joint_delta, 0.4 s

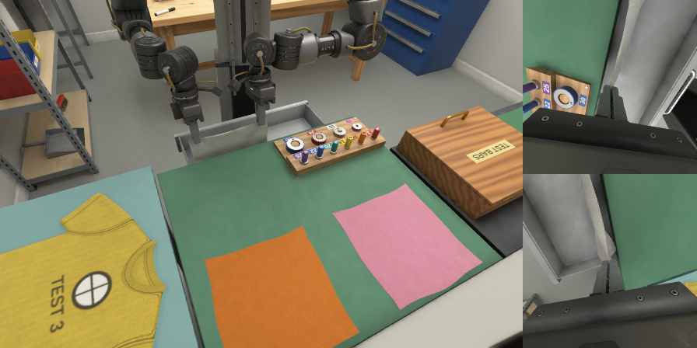R joints -18 12 -18 117 -37 -83 -49, 284 -168 861, 20 6 -98, 93 30 21, 2. L joints 8 14 -77 109 -12 -97 18, 222 27 861, 21 3 -98, -93 -31 -21, 2. Torso joints 945. Base. Camera 892 -68 1406, -64 10 -76, 12 99 2

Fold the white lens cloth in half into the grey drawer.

R541540437454533535537501 L497491521455498520477501 B500500500
